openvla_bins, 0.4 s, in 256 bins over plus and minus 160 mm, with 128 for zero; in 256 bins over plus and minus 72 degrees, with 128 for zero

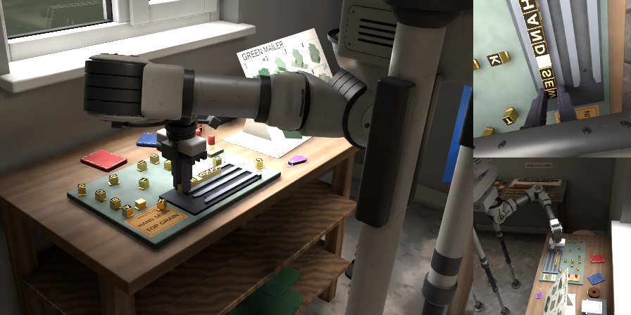R -123 59 1178, -3 90 44, 76 30 -57, 17. Base. Camera 618, 3 -90 -44

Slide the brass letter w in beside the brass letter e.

134 125 135 128 129 128 65 128 128 128
